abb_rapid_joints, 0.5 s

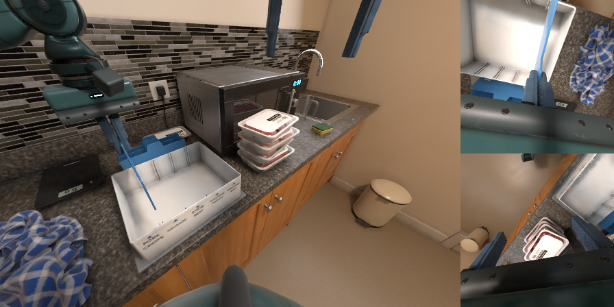R joints 158 15 -129 71 -27 104 -140, 401 -114 1314, 0 0 -100, 0 100 0, 110. L joints 133 54 -104 110 121 -101 -81, 375 231 1148, 0 -1 -100, -67 74 0, 3. Torso joints 382. Base. Head 1 37. Camera 116 2 1324, 80 2 -60, 2 -100 0
T_ROB_R: MoveAbsJ [157.9,14.7,-129.1,71.0,-26.9,103.8,-139.7], vmax, fine, tool0;
T_ROB_R: g_MoveTo 110.0;
T_ROB_L: MoveAbsJ [132.6,53.7,-103.8,110.3,120.7,-100.8,-81.0], vmax, fine, tool0;
T_ROB_L: g_MoveTo 2.5;
Set_torso [381.6];
Set_base [0.0,0.0,0.0];
Set_head [1.3,36.6];

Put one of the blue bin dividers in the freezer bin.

T_ROB_L: MoveAbsJ [132.2,54.1,-103.4,110.8,121.1,-100.8,-82.2], vmax, fine, tool0;
T_ROB_L: g_MoveTo 0.0;
Set_base [0.0,-0.1,0.0];
Set_head [1.3,36.4];
